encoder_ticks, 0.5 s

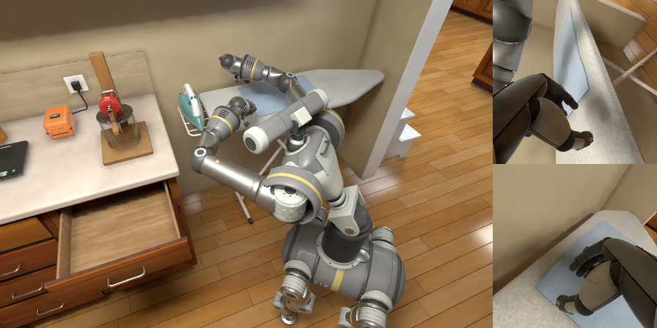R joints 135 55 -82 62 44 -114 124, 749 -566 948, 18 -20 -96, -58 -81 6, 37, tips 13 15 104, 18 64 105, 3 64 105, -10 65 102, -23 66 92. L joints 132 -3 -83 92 80 -46 -29, 601 -296 936, 42 -32 -85, 46 88 -10, 23, tips 12 -15 104, 13 -64 105, 5 -37 63, -8 -33 56, -18 -33 50. Torso joints 77. Camera 137 764 1768, 28 -65 -71, -92 -40 0
3583,2676,1112,2756,2551,755,3459,37,13,15,104,18,64,105,3,64,105,-10,65,102,-23,66,92,3546,2013,1103,3089,2962,1527,1718,23,12,-15,104,13,-64,105,5,-37,63,-8,-33,56,-18,-33,50,77

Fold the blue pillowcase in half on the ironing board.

3576,2600,1098,2602,2523,769,3491,37,13,14,104,18,65,105,3,64,105,-10,65,102,-23,66,92,3560,1857,1074,2892,3153,1597,1402,23,12,-15,104,13,-63,105,5,-36,63,-8,-33,56,-18,-33,50,77
